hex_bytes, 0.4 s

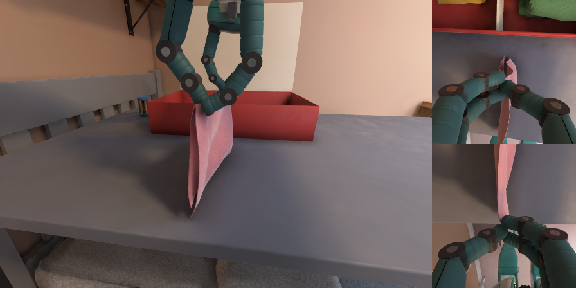R -10 29 198, -12 99 1, 98 12 -15, 0, tips 0 -4 142, 12 5 144, -12 5 144. L 19 28 391, -10 99 6, 98 11 -14, 0, tips 0 4 142, 12 -7 145, -12 -5 144. Base. Head 8 22. Camera 965, 0 37 93, 100 0 0

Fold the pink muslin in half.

8049158A989E801802FFF8008008008008008008008008007F490289F89E8437FDFFF800800800800800800800800800800800800800800
